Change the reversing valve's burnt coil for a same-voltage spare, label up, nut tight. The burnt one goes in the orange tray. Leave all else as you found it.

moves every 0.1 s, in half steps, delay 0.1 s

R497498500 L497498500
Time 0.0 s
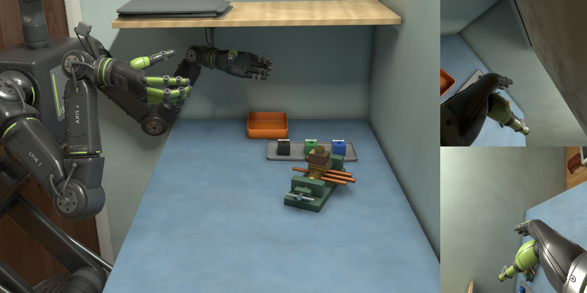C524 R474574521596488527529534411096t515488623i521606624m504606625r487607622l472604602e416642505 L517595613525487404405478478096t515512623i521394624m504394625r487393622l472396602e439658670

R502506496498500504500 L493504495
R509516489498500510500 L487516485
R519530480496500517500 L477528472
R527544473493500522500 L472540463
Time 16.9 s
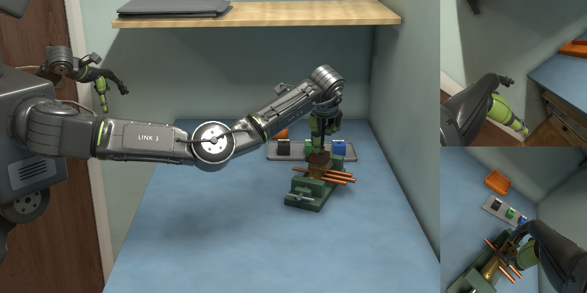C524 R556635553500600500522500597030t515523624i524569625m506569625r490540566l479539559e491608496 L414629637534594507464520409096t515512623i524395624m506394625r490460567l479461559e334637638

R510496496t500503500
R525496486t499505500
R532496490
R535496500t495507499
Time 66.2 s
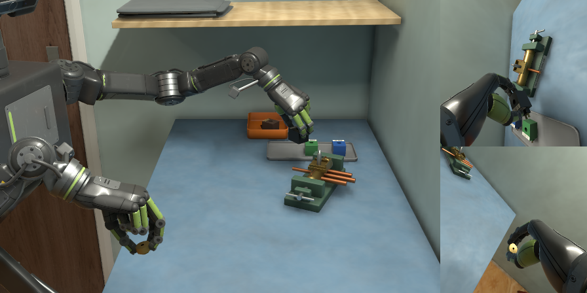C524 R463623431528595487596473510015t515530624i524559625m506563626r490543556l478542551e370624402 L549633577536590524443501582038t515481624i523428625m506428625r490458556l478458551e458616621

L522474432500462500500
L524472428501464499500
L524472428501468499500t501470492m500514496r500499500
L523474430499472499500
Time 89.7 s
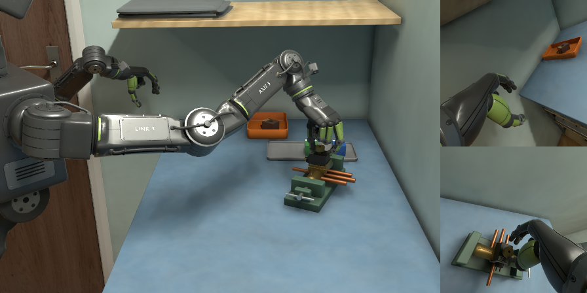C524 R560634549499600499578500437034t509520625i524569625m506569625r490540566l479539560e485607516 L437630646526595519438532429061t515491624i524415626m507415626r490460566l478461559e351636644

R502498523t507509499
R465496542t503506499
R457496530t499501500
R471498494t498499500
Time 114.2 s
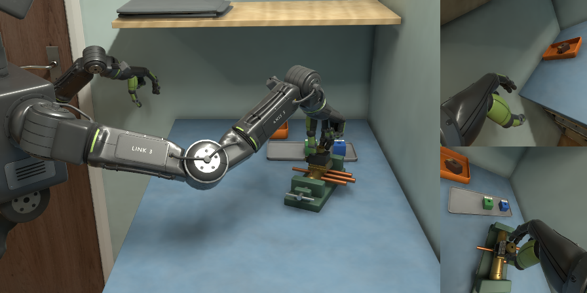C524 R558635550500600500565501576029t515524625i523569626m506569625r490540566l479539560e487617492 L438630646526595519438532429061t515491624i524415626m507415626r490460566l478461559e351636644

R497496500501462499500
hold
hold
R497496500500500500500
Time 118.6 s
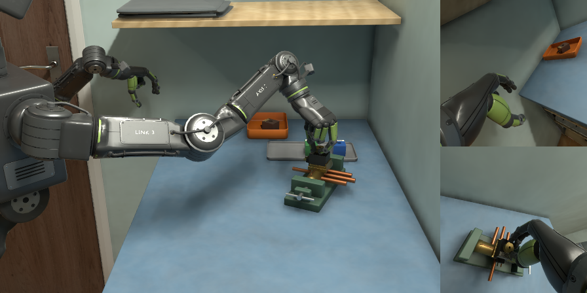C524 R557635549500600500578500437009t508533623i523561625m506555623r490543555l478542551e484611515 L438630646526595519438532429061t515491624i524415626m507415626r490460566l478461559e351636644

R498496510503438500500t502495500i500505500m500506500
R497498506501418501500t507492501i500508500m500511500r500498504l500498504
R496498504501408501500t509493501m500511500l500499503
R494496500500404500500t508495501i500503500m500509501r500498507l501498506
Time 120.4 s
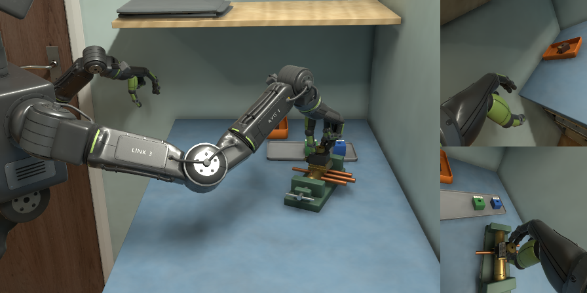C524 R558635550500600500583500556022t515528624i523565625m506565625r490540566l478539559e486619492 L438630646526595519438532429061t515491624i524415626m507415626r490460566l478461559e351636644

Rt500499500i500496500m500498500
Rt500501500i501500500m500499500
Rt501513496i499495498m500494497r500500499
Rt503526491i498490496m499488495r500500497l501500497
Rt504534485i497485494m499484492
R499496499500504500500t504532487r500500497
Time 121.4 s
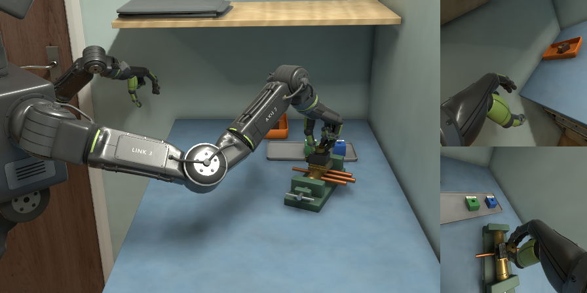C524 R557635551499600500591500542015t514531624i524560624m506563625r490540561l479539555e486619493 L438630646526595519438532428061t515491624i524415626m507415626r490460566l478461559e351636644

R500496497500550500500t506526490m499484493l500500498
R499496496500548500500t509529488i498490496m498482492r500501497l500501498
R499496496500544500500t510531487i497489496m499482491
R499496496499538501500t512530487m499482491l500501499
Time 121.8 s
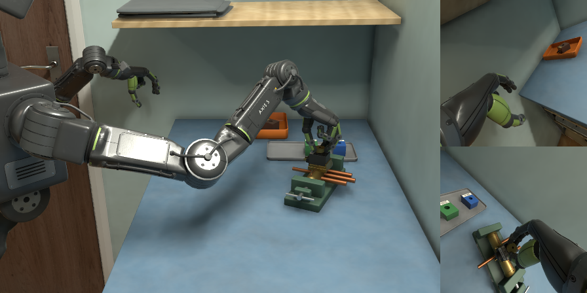C524 R557635551500600501600500504013t509532623i524559624m506563625r490540558l479540553e486619498 L438630646526595519438532428061t515491624i524415626m507415626r490460566l478461559e351636644

R499496496499528501500r500501499l500501499
R500496494500518500500
R499496493500514500500t516530487i497489495m499481491r500502499l500501499
R499496493499514501500
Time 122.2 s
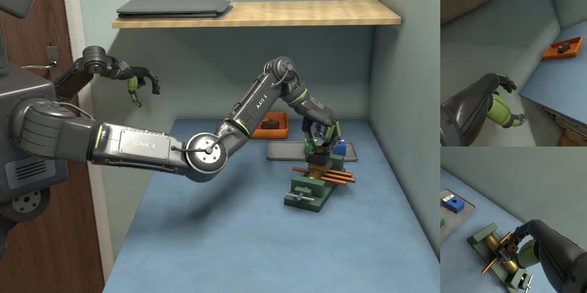C524 R558635551500600501599500484012t507533623i524558624m506563625r490541557l478541551e486618503 L438630646526595519438532428061t515491624i524415626m507415626r490460566l478461559e351636644

R499496493499514501500t518530487
R499496493500514500500
R497498497500496500500t520531486r499501500
hold
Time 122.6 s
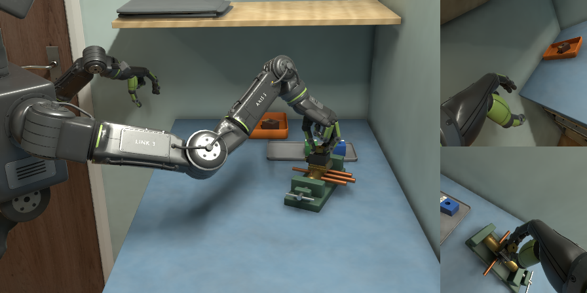C524 R558635551500600501597500475012t507533623i524557624m505564625r490542556l478542551e485617505 L438630646526595519438532428061t515491624i524415626m507415626r490460566l478461559e351636644

hold
hold
Rt520531485i497489495m500480490
R499498499500500500500
hold
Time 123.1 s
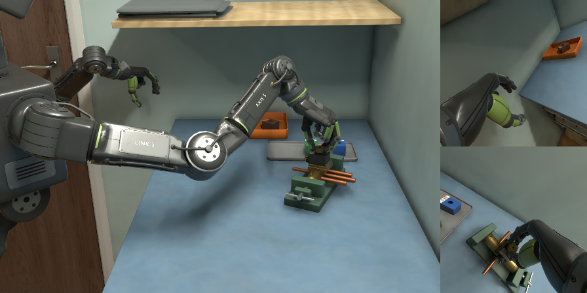C524 R557635551500600500598500479013t508533623i524558624m505564625r490543556l478542551e485617504 L438630646526595519438532428061t515491624i524415626m507415626r490460566l478461559e351636644

Rt521531485i496488495
hold
R499498499500500500500
Rt496524489i498488496m502481492
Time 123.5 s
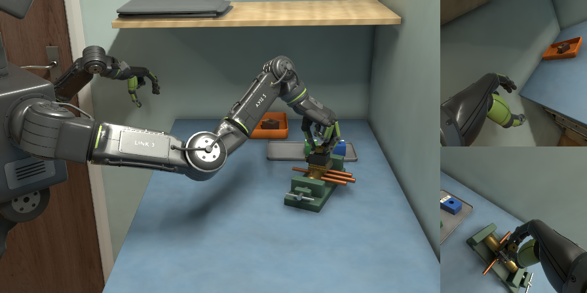C524 R558635552501600501598499480005t524539621i523557623m503563625r490543556l478542551e485617504 L438630646526595519438532428061t515491624i524415626m507415626r490460566l478461559e351636644

Rt491510496
hold
Rt491510494i498487495m499486493
Rm499485493
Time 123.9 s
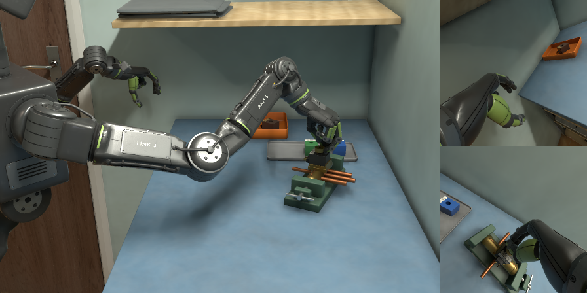C524 R559635551501600500598499480000t528552617i523556624m507557624r490543556l478542551e486617504 L438630646526595519438532429061t515491624i524415626m507415626r490460566l478461559e351636644

Rt495508494i498489496m499486493
Rt493497500i499498500m500494497r500499502l501499502
Rt490479505i500510502m500506500r501496505l501498505
Rt489468507i501517503m500513501r500498508l501497506
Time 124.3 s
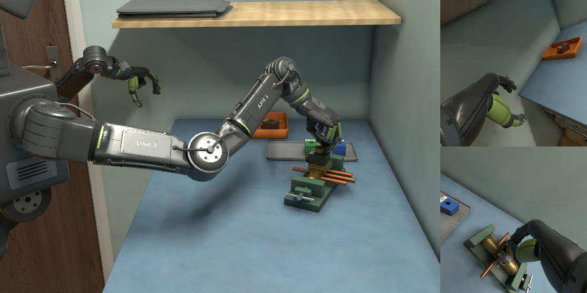C524 R559635551501600500598499479000t529552616i522557624m507557624r490543556l478542551e486617504 L438630646526595519438532429061t515491624i524415626m507415626r490460566l478461559e351636644

Rt487464508m500514501r500499507l500498506
Rt485464507i501509501m499511501r500500504
Rt491484502i500502499m499503500r500500502l500500502
Rt498500501r500500502l500500501
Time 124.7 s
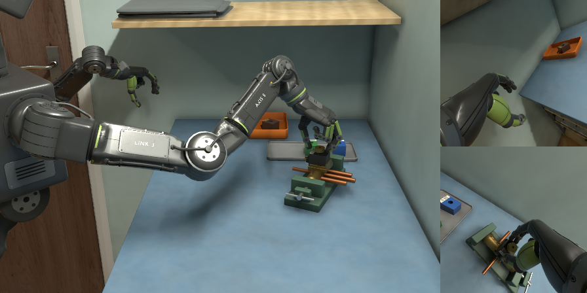C524 R557634551501600500598499480038t516519623i523573627m507572626r490540565l478539558e485618504 L437630646526595519438532428061t515491624i524415626m507415626r490460566l478461559e351636644

R500494503t501500500i500506499m500505500r500500501
R499474501500502500500t502501500
R492456497501500499500m500505500
R476444492500490492500t501500500
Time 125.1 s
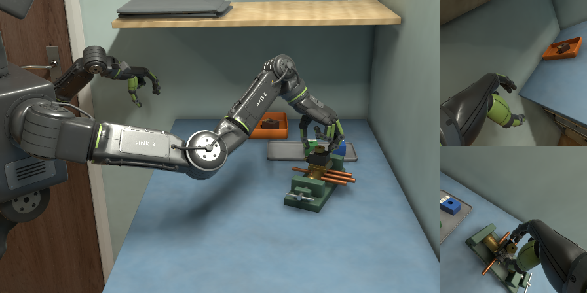C524 R558633551500600500598500479046t514515624i523577626m506576626r490540566l478539559e486616504 L438630646526595519438532429061t515491624i524415626m507415626r490460566l478461559e351636644

R463442485499482484500t500501501i501499500
R453446481501476480500
R449452479503472479500
R446456479503470479500
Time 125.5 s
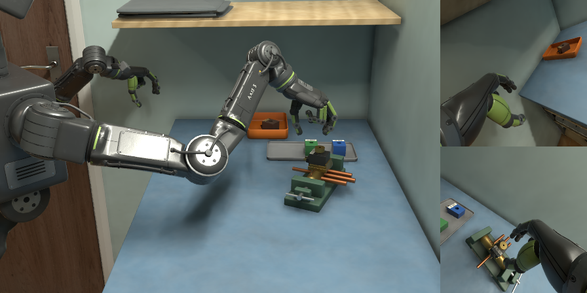C524 R551621549511599502599489491047t515515625i524578626m506578625r490540566l478539559e486618497 L438630646526595519438532429061t515491624i524415626m507415626r490460566l478461559e351636644

R449456479503472479500
R453458481504474480500
R458464484505476485500
R467472487505482488500
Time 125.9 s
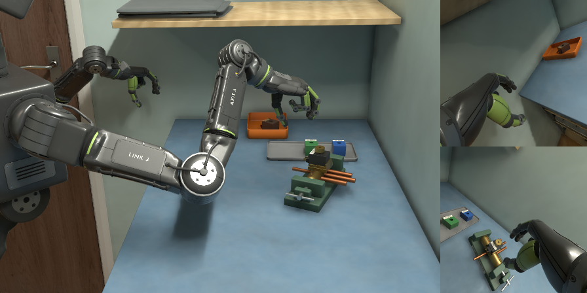C524 R541612545526596508596473511047t515516625i524578626m506578625r490540566l478539559e485621483 L438630646526595519438532429061t515491624i524415626m507415626r490460566l478461559e351636644

R476478492503488492500
hold
R496496498
R497498500500500500500
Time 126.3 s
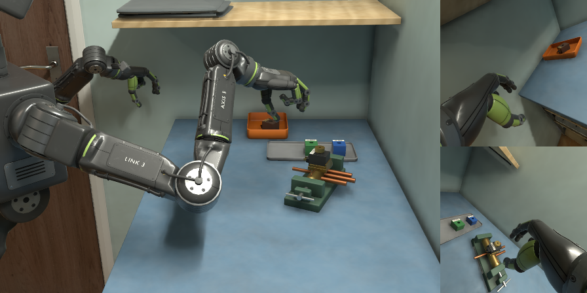C524 R536607543532594513592466520046t515516625i524578626m506578625r490540566l478539559e484622478 L438630646526595519438532429061t515491624i524415626m507415626r490460566l478461559e351636644

hold
hold
hold
hold
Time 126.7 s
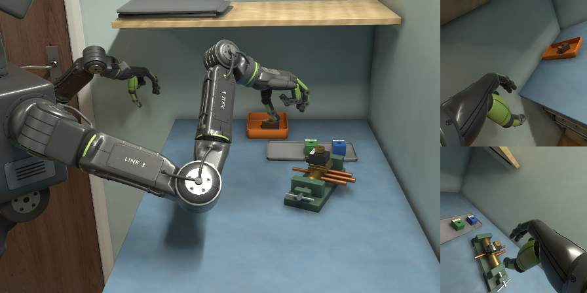C524 R536607543532594513592466520046t515516625i524578626m506578625r490540566l478539559e484622478 L438630646526595519438532429061t515491624i524415626m507415626r490460566l478461559e351636644

hold
hold
hold
hold
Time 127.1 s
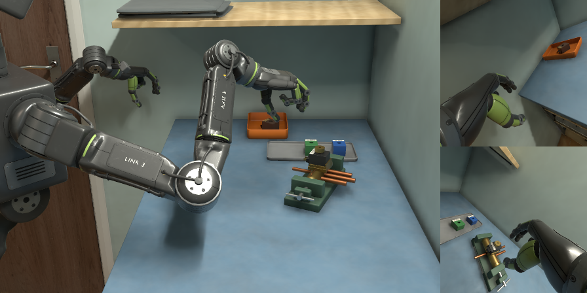C524 R536607543532594513592466520046t515516625i524578626m506578625r490540566l478539559e484622478 L438630646526595519438532429061t515491624i524415626m507415626r490460566l478461559e351636644

done
